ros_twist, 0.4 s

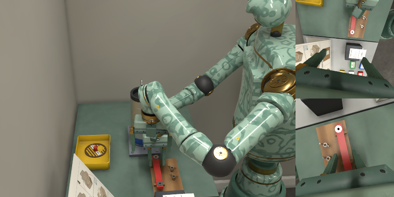R 453 111 60, -6 34 -94, 98 19 0, 44. L 462 272 268, 0 0 -100, -100 -7 0, 110. Base. Camera 372 1229 1043, 9 -85 -52, -99 -11 1

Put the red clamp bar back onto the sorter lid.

right_twist: {linear: {x: 0.003, y: -0.002, z: -0.001}, angular: {x: 0.00, y: 0.00, z: 0.00}}
right_gripper: {position: 0.044}
left_twist: {linear: {x: 0.000, y: 0.000, z: 0.000}, angular: {x: 0.00, y: 0.00, z: 0.00}}
left_gripper: {position: 0.110}
cmd_vel: {linear: {x: 0.000, y: 0.000}, angular: {z: 0.000}}
